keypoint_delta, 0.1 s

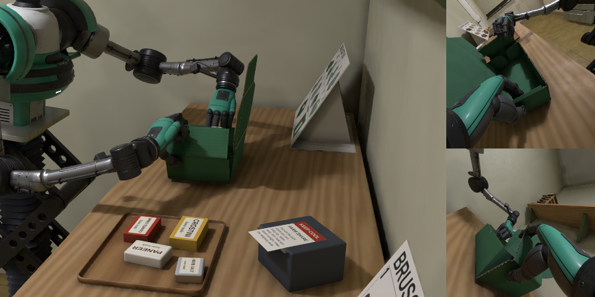R -95 432 1316, 53 53 66, 9 -81 58, 78, tips 14 -3 124, 24 93 126, 6 87 125, -9 41 61, -21 40 56. L -22 482 1546, -12 99 -1, 13 3 99, 4, tips 14 -36 123, 22 -55 123, 6 -56 123, -10 -43 54, -22 -42 51. Base. Camera 533, 1 32 95, 100 -2 0

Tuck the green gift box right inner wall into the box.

R505501503501482515497509491t503539498i499483501m500489499r499500498l500500499 L502511497494498501495499510t502479492i499507497m500507496r500500502l500500500 B500500500
